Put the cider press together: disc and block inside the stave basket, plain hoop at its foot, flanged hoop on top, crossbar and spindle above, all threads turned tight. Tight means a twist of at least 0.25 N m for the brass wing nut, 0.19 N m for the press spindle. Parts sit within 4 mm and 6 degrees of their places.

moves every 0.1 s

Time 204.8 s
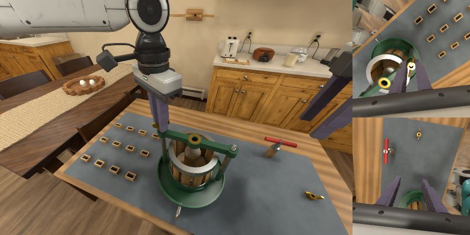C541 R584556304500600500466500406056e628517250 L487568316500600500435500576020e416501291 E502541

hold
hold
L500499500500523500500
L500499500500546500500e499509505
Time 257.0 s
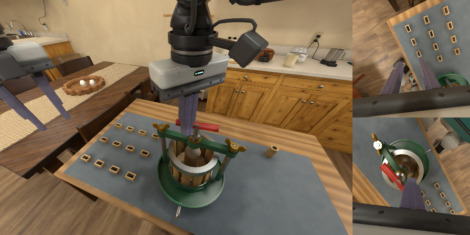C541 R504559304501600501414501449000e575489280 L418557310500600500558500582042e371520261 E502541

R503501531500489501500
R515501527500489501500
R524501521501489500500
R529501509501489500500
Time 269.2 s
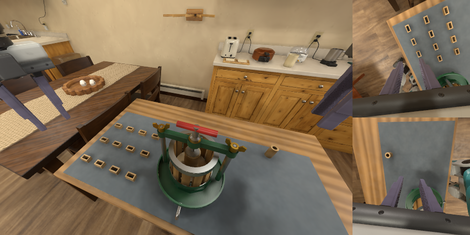C541 R583549303500600500451500413042e626513250 L418557310500600500558500582042e371520261 E502541

done
